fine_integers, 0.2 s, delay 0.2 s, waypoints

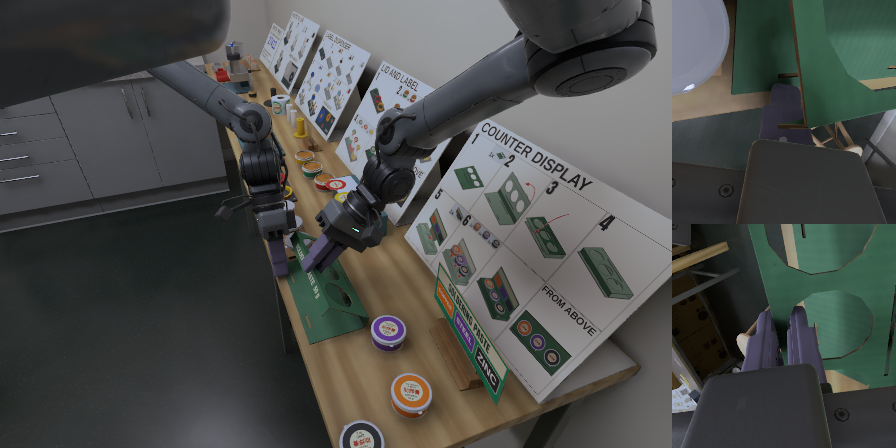R 289 -15 75, -54 40 -75, 60 -45 -67, 11. L 294 75 16, -28 -38 -88, -52 -71 47, 0. Base. Camera -124 -360 558, 66 47 -59, 57 -82 -1
28944,-1452,7550,-21957,-11017,4218,1105,29412,7488,1638,25318,-8353,-2107,0,0,0,0

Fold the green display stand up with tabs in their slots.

27710,-531,5621,-23982,-12035,2994,806,29348,7490,1296,25341,-8347,-2092,0,18,-21,7
